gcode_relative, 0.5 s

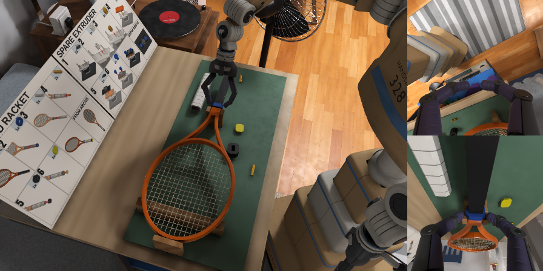R 469 -351 90, 24 42 -88, -87 49 0, 41, tips 0 -29 146, 0 29 146. L 330 247 179, 0 0 -100, 82 57 0, 18, tips 0 18 130, 0 -17 130. Base. Camera 696 386 975, -14 -56 -82, -97 23 0

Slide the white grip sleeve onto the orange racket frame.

T1 G91 G1 X23.1 Y-64.4 Z12.9 A-6.2 B3.6 C-0.4 S44.7
T1 M100 (thumb) 0.0 -2.6 0.0
T1 M100 (index) 0.0 1.8 -0.1
T2 G91 G1 X0.0 Y-0.2 Z0.1 A0.0 B0.0 C0.0 S18.0
